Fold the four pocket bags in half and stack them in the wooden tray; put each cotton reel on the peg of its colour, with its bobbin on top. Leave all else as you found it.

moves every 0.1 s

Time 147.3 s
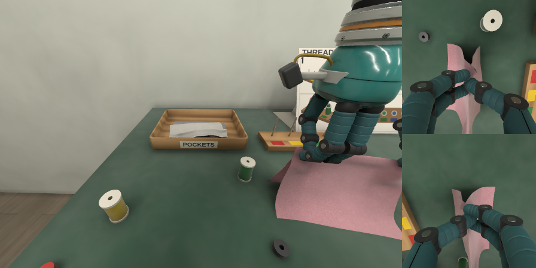C532 R585535293500600500487500401000t500502641i512501643m488505645e636464240 L547535299500600500513500599000t500503641i512493645m488494644e475460289 E503532

R498483504501499500500 L497482503e497486500
R497482505 L496482504500499500500
R496481506500499499500 L495482505
R496482506 L495481505500499500500
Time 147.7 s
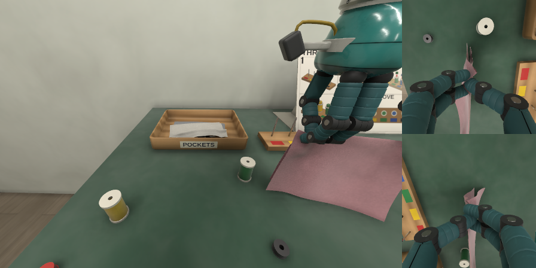C532 R584527296500600501488501401000t500502641i512501643m488505645e635462241 L545527301500600500512500599000t500503641i512493645m488494644e473455290 E503532

R496481506501499500500 L495481505501499500500
R496481506 L495481505
R495482507500499500500 L494481505501499500500
R492485508500498500500 L492484506500498500500
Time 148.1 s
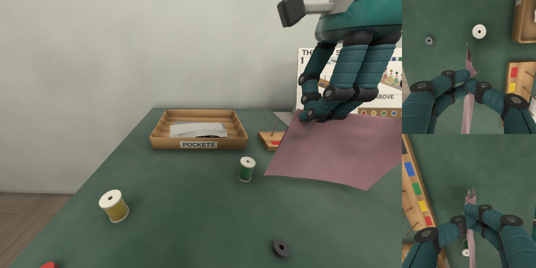C532 R582518294500600501489501401000t500502641i512501643m488505645e633459239 L543518298500600502511498599000t500503641i512493645m488494644e470449286 E503532

R488487509501498500500 L488487508
R484490510 L483491509501499500500
R480493511501499500500 L480493509502499500500
R479495512501499499500 L478495510501498500500
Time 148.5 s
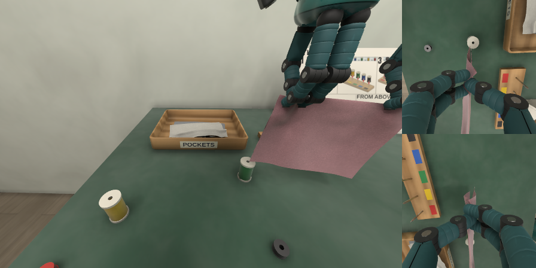C532 R574515303500600503492503400000t500502641i512501643m488505645e630460251 L535515306500600503508497600000t500503641i512493645m488494644e463447291 E503532

R478495512501498499500 L478495510
R478495512501498500500 L478496510501499500500
R479495512e487499518 L478495510501498500500
R480496511501499500500 L479495510501498500500
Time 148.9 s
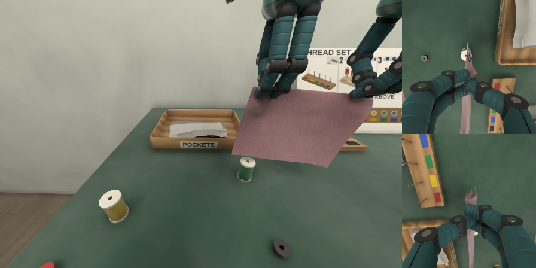C532 R565513308500600504494504400000t500502641i512501643m488505645e624461259 L526513311501600504506496600000t500503641i512493645m488494644e454445293 E503532

R481496510501499500500 L480495509
R486497508501499500500 L485497507
R492498505 L491498504500499501500
R497499502
